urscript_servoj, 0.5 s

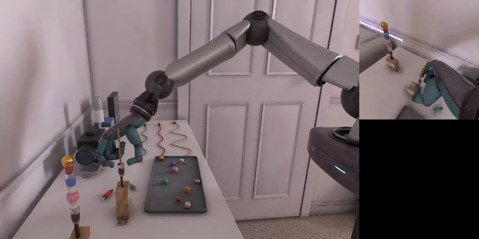R joints 45 62 58 86 -25 25 -4, 649 46 125, -11 41 -91, 97 25 0, 16, tips 17 25 106, 17 68 108, 6 43 74, -10 41 64, -22 40 58. Torso joints 627. Base. Camera 507 572 401, 1 -96 -28, -100 -1 0
servoj([0.7802, 1.0767, 1.0167, 1.5085, -0.4445, 0.4437, -0.0688])
rq_move(214)
set_thumb([0.017, 0.025, 0.106])
set_index([0.017, 0.068, 0.108])
set_middle([0.006, 0.043, 0.074])
set_ring([-0.010, 0.041, 0.064])
set_little([-0.022, 0.040, 0.058])
set_torso([0.627])
set_base([0.000, 0.000, 0.0000])

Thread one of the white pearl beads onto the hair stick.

servoj([0.8640, 1.0945, 1.0464, 1.5122, -0.4449, 0.4789, -0.1391])
rq_move(220)
set_thumb([0.017, 0.027, 0.107])
set_index([0.017, 0.067, 0.108])
set_middle([0.006, 0.043, 0.075])
set_ring([-0.010, 0.040, 0.066])
set_little([-0.021, 0.039, 0.060])
